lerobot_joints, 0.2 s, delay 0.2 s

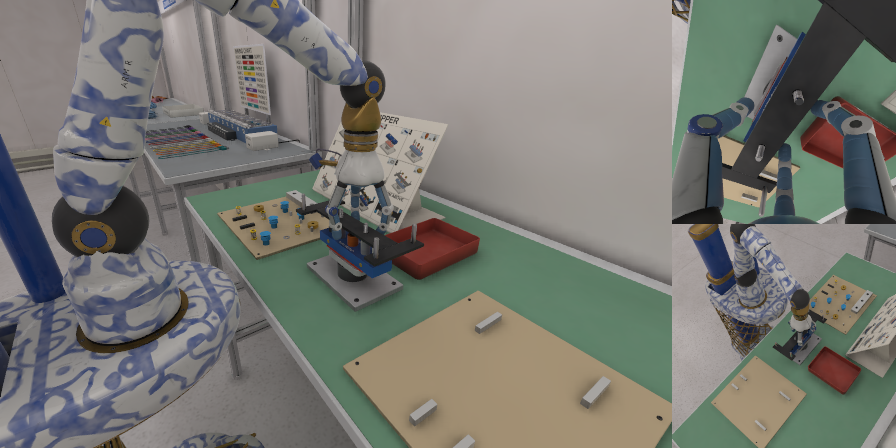R joints 14 15 5 110 -2 56 -8, 458 -67 973, -2 0 -100, 100 0 -2, 73, tips 0 -47 151, 36 23 151, -37 23 151. Torso joints 504. Base. Camera 92 -544 1269, 49 75 -44, 83 -56 -1
{"j1.pos": 13.9, "j2.pos": 15.1, "j3.pos": 5.1, "j4.pos": 110.0, "j5.pos": -1.8, "j6.pos": 56.2, "j7.pos": -8.2, "grip.pos": 51, "thumb_x.pos": 0.0, "thumb_y.pos": -47.4, "thumb_z.pos": 150.8, "index_x.pos": 36.5, "index_y.pos": 22.5, "index_z.pos": 150.6, "middle_x.pos": -36.6, "middle_y.pos": 22.6, "middle_z.pos": 150.8, "t1.pos": 504.4, "forward.pos": 0.0, "left.pos": 0.0, "turn_left.pos": 0.0}

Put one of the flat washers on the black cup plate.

{"j1.pos": 13.8, "j2.pos": 15.1, "j3.pos": 5.1, "j4.pos": 109.9, "j5.pos": -1.8, "j6.pos": 56.3, "j7.pos": -8.1, "grip.pos": 100, "thumb_x.pos": 0.0, "thumb_y.pos": -81.6, "thumb_z.pos": 147.3, "index_x.pos": 70.8, "index_y.pos": 40.3, "index_z.pos": 146.6, "middle_x.pos": -70.8, "middle_y.pos": 40.8, "middle_z.pos": 146.9, "t1.pos": 504.4, "forward.pos": 0.1, "left.pos": 0.0, "turn_left.pos": 0.0}
